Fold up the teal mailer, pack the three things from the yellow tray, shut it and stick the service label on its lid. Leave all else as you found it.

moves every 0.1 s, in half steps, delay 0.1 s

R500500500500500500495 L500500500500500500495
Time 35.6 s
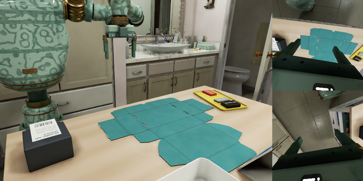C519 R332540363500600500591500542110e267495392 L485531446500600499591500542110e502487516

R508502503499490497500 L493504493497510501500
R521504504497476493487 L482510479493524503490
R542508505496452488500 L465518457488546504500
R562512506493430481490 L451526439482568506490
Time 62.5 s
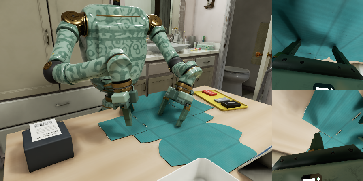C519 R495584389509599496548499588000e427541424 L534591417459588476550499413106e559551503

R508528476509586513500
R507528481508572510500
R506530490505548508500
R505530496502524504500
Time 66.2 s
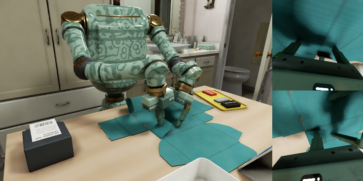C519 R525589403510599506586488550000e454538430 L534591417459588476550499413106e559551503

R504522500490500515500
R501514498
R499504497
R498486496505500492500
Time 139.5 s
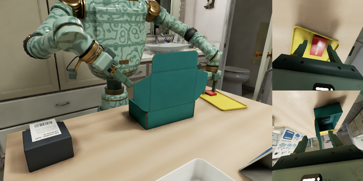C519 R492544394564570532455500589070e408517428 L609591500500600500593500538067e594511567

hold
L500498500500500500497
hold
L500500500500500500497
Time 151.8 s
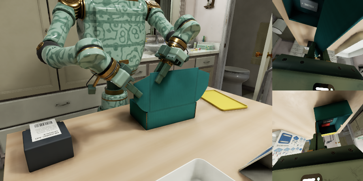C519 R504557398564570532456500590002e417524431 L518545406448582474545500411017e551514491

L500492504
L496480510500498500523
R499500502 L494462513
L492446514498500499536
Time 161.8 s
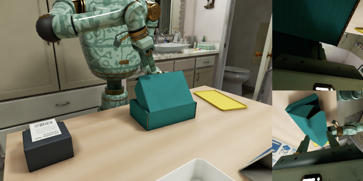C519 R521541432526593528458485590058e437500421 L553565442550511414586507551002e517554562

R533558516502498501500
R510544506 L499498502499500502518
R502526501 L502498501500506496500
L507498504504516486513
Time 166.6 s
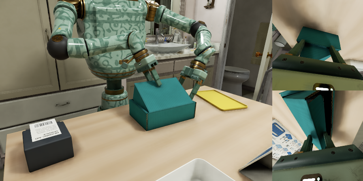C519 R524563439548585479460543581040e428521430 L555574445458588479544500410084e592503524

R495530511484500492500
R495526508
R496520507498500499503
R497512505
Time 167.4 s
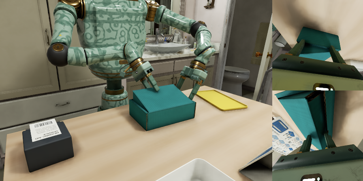C519 R523569441553579470463554576042e426526433 L555574445458588479544500410084e592503524

hold
hold
R492508514508500505528
R487514525520500510540
R486516529526502511534
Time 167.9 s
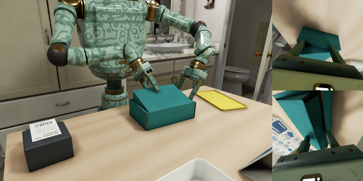C519 R521571445549584477461545580090e426526433 L555574445458588479544500410084e592503524

R489516526529500514518
R487516525531500515500
R489514521531500515500
R492510516529500514500
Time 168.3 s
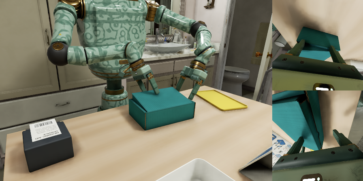C519 R519574449541591493458526587100e427525432 L555574444457588479545500410084e592503524

R494508513528500513500
R496508510521500511500
R497508505516500508500
R498506503
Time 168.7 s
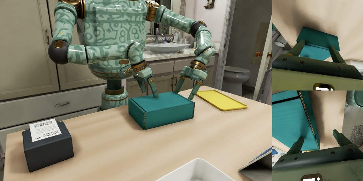C519 R518575451534594508456509590100e428523431 L555574444457588479545501411084e592503524

R499506502503500502500
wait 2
R500506500
R499510502
L500504500
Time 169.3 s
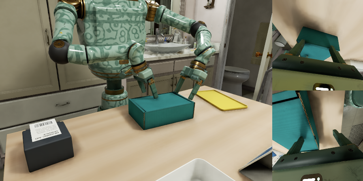C519 R518576451534594509457508590100e429523431 L555574444458588479545500411084e592503524

hold
hold
R499492502502500501484 L500490500
R497472501503500502460 L498478499
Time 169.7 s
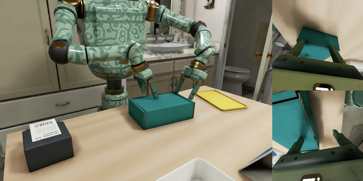C519 R518576451534594508457508590098e428523431 L555574444457588479545501411084e592503524

R490446494506506499469 L490476494498502499500
R475430487509518494484 L480480487500506500500
R447440472518540483500 L475486484500508500500
R421456453528562475494 L476490485500506500500
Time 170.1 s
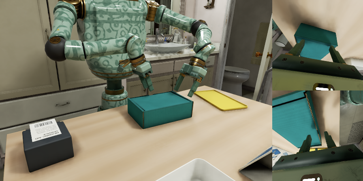C519 R515565449538592509465505594044e419518428 L553570443457588480542500409084e591501521

R401470443535578467500 L485504490
R392474439537584464494 L495518497
R388476437537586464500 L499526502
R389476436538586465495 L499524502
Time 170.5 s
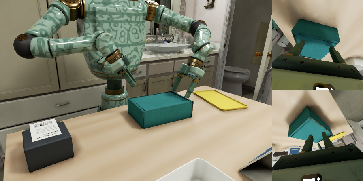C519 R491558435564577500526479594032e384514436 L550572441457588481541500409084e590503519

R389478436539588463500
R392482435537586464500 L501512503
R407492442531572470500
R419500452525558475500
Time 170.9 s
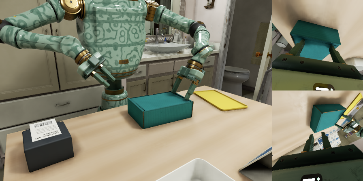C519 R469554422574563476563447556027e361498448 L550573441457588480541499409084e590504520

R426506456521552478500
R436508462518544483497e478456517
R447510467516536486497
R455510470514532485500
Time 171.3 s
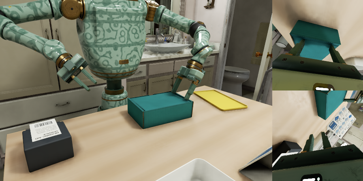C519 R457555414572558462569434529024e355488452 L550573441457588479541498409084e590504520

R454510471514532485500
R445512468517538485500e477524552
R419516452523552479500e470546582
R395520437529566473500e473556596
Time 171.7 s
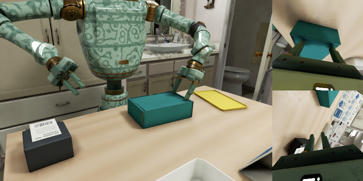C519 R446557408567555451565424504024e351491462 L550573441457588479541498409084e590504520

R384524432530572471500e483556591
R395520437529568473500e494548567
R421516453523554479500e500536542
R447512467516536486500e503528525
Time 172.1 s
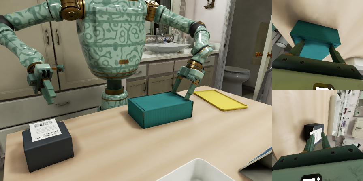C519 R422562393548556433537418457024e348500476 L550573441457588479541498409084e590504520

R476506482507518493500e503518514
hold
hold
hold
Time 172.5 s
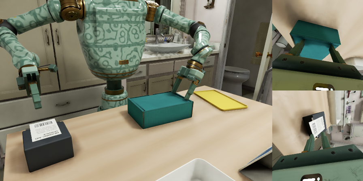C519 R418563391544557431531418452024e349502478 L550573441457588479541498409084e590504520

hold
hold
R504500498
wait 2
R501500498
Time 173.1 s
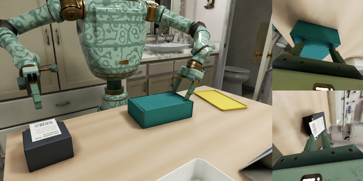C519 R419563391544557431531418452024e349503477 L550573441457588479541498409084e590504520

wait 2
R503510499
R504524498
R508540491
R512550481
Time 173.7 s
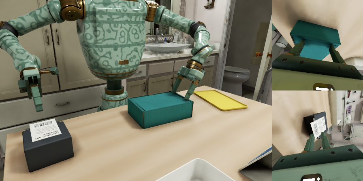C519 R419567390544557431531418452024e351507477 L550573441457588479541498409084e590504520

R515542476
R516526475
R516512475
R516504475
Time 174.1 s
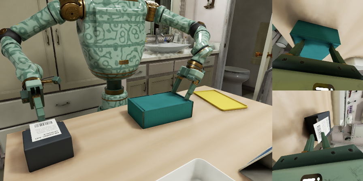C519 R423574385544557431531418452024e355513472 L550573441457588479541498409084e590504520

R513498482
R506496494502500501476
R500496500
R499496502500500500500
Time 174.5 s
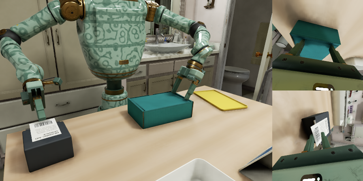C519 R424573383544558431531418452024e355512470 L550573441457588479541498409084e590504520

hold
hold
R500494500
R498494503
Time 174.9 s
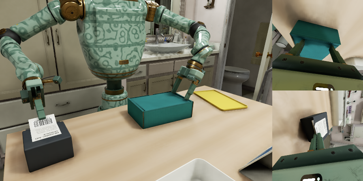C519 R424572383545556430530417453000e355512470 L550573441457588479540498409084e590504520

R501476498
R505456492e489460476
R511440486e489448469
R512430481
